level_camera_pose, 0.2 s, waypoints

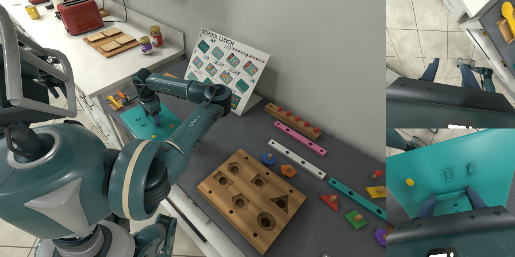R -200 650 650, -1 100 0, -64 -1 77, 69. L -627 602 766, -1 100 -1, 97 1 -24, 54. Base. Camera 730, -3 74 67, 100 3 0
R450662412499600500436499577069 L343651441499600499597501476054 B500500500

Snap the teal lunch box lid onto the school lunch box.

R450665412499600500436500577060 L343651442499600499597501476054
